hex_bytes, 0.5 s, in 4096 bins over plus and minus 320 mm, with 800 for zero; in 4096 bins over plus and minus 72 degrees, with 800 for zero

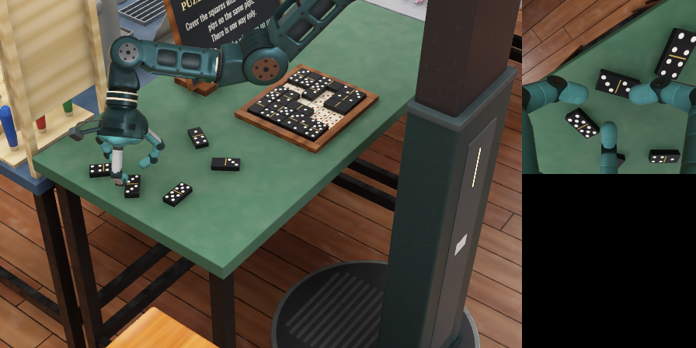R -270 1110 1337, 0 100 0, 15 0 99, 46, tips 0 -32 137, 27 16 136, -27 15 137. Base. Camera 1168, 0 64 77, 100 0 0

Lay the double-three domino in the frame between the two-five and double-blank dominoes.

8027FE91A800800800B06800800800800800800800800800800800800
